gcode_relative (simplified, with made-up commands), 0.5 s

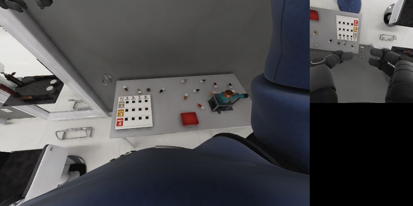R 614 315 1528, 0 0 -100, 0 100 0, 40, tips 0 -32 158, 15 31 160, -15 31 160. Base. Head -9 59. Camera 123 -9 1661, 51 -8 -86, -15 -99 0

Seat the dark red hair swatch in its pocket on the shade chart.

G91 G1 X8.1 Y-104.5 Z-54.0 A0.1 B0.0 C-1.0 S40.6
